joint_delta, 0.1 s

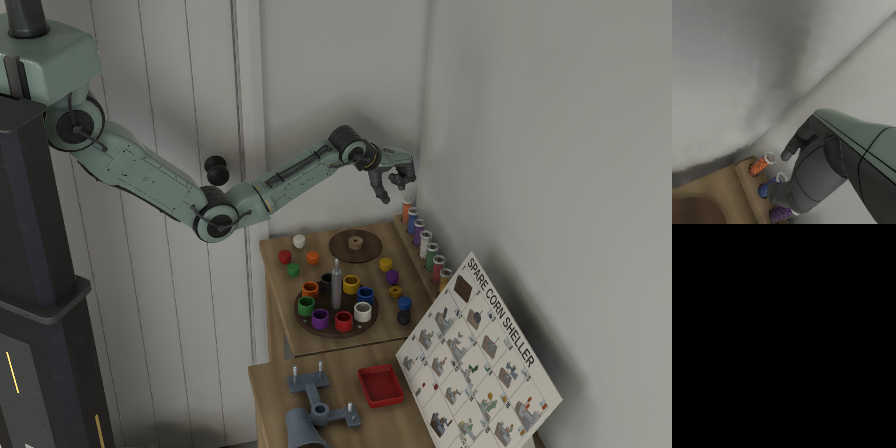R joints 35 34 76 9 -62 -19, 725 -393 146, 16 -16 -97, 93 -29 20, 22, tips 20 27 149, 20 85 150, 8 52 89, -14 49 80. Torso joints 667. Base. Camera -1024 -1097 1415, 72 36 -59, 45 -89 1

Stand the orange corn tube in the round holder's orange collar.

R494547385521572453501t500500500i500500500m500500500r500500501 B500500500
